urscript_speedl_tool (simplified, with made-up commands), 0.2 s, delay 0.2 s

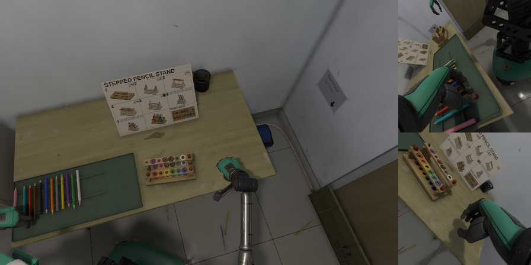R 115 1037 315, 10 99 7, -50 -1 87, 24, tips 15 27 124, 21 66 125, 4 66 126, -13 67 122, -28 69 110. L -724 1128 125, 1 100 1, -96 1 -27, 21, tips 15 -29 124, 24 -65 125, 7 -65 126, -10 -40 66, -22 -39 59. Base. Camera 1937, 1 90 44, 100 -1 0

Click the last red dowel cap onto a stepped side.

right: speedl(in_tool([0.000, 0.000, 0.000, 0.00, 0.00, 0.00]), a=5)
right: rq_move(191)
right: set_thumb([0.000, 0.000, 0.000])
right: set_index([0.000, 0.000, 0.000])
right: set_middle([0.000, 0.000, 0.000])
right: set_ring([0.000, 0.000, 0.000])
right: set_little([0.000, 0.000, 0.000])
left: speedl(in_tool([0.001, 0.004, 0.001, 0.00, 0.00, 0.00]), a=5)
left: rq_move(199)
left: set_thumb([0.000, 0.000, 0.000])
left: set_index([0.000, 0.000, 0.000])
left: set_middle([0.000, 0.000, 0.000])
left: set_ring([0.000, 0.000, 0.000])
left: set_little([0.000, 0.000, 0.000])
set_base([0.000, 0.000, 0.00])
